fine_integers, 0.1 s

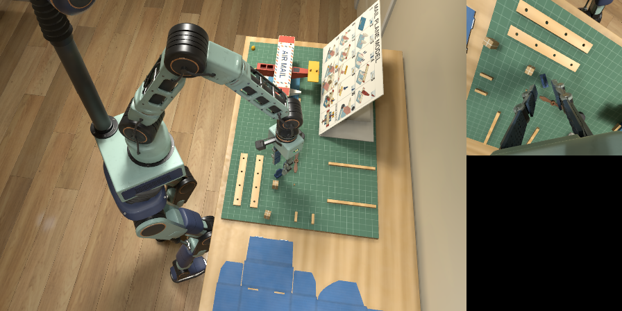R 390 -212 945, 1 0 -100, -16 99 0, 36. Base. Camera -35 -756 2176, 21 45 -87, 90 -44 -1
38958,-21201,94539,-2488,31264,-10,3562,0,0,0

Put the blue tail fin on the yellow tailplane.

39040,-21145,92941,-2562,31283,50,3562,-22,-14,0
